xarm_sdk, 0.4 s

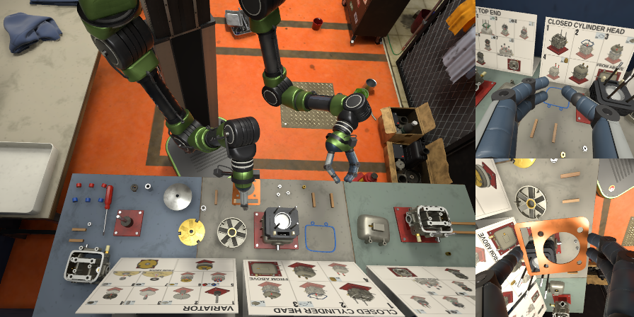R 543 -76 254, 14 7 -99, -85 52 -8, 90, tips 0 -54 145, 12 53 147, -12 53 147. L 656 223 261, 85 -33 -41, -37 -93 -1, 18, tips 0 18 146, 12 -17 147, -12 -17 146. Base. Camera 740 -253 1080, -34 23 -91, 48 88 4
right.set_servo_cartesian([543.1, -75.9, 253.6, -175.2, 7.6, -120.7])
right.set_gripper_position(608)
right.move_thumb(0.0, -54.0, 145.4)
right.move_index(11.5, 53.3, 146.6)
right.move_middle(-11.5, 53.3, 146.8)
left.set_servo_cartesian([656.4, 223.5, 261.3, -179.2, -65.7, -22.3])
left.set_gripper_position(122)
left.move_thumb(0.0, 18.4, 145.7)
left.move_index(11.5, -16.8, 146.8)
left.move_middle(-11.5, -16.8, 146.4)
base.move(0.0, 0.0, 0.0)

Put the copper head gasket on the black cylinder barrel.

right.set_servo_cartesian([603.2, -43.6, 274.0, -176.2, 7.3, -120.0])
right.set_gripper_position(507)
right.move_thumb(0.0, -49.3, 146.4)
right.move_index(11.5, 48.8, 147.4)
right.move_middle(-11.5, 48.8, 147.3)
left.set_servo_cartesian([656.3, 223.5, 261.4, -179.1, -65.7, -22.5])
left.set_gripper_position(121)
left.move_index(11.5, -16.7, 146.9)
left.move_middle(-11.5, -17.0, 146.3)
base.move(0.0, 0.2, 0.0)
